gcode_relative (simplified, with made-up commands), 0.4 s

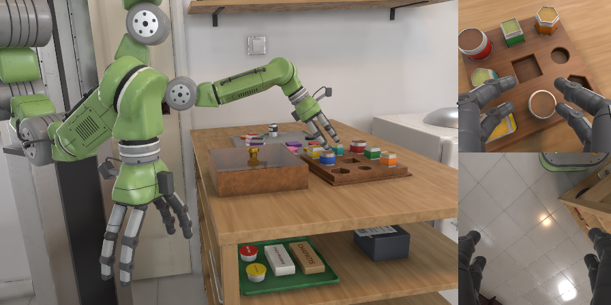R 451 -266 927, 0 0 -100, -1 100 0, 126, tips 18 -74 147, 18 74 147, -18 74 147, -18 -74 147. L 540 450 950, 54 20 -82, 34 -94 0, 45, tips 18 31 147, 18 -30 146, -18 -34 147, -18 36 147. Base. Camera 830 -648 1226, -49 83 -27, 87 50 -4

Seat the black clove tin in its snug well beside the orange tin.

T2 G91 G1 X-56.7 Y61.7 Z2.5 A-0.2 B-0.2 C-0.8 S47.6
T2 M100 (middle) 0.0 1.3 0.1
T2 M100 (ring) 0.0 -2.4 0.0
